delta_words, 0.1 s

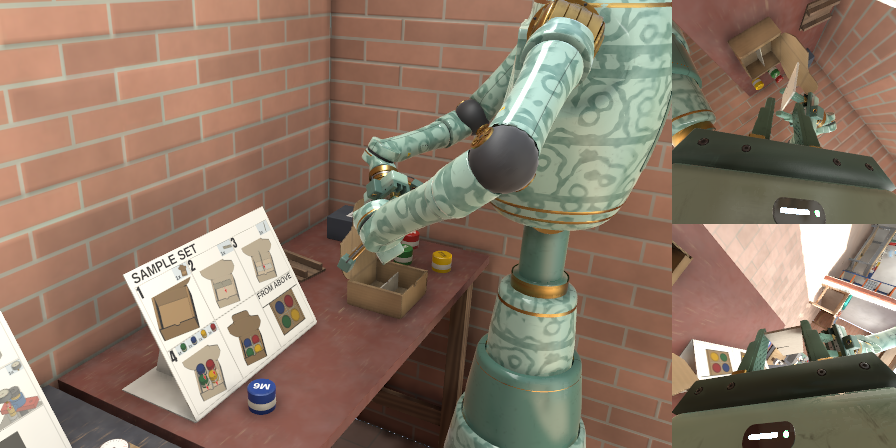R 128 538 1329, 7 59 -81, 55 -70 -46, 45. L 91 513 1213, 5 48 88, -54 -73 43, 26. Base. Camera 784, 1 37 93, 100 -1 0

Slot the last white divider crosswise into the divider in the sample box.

R right 2 down 7 near 1 tipaway 1 close 5 L right 0 B500500500
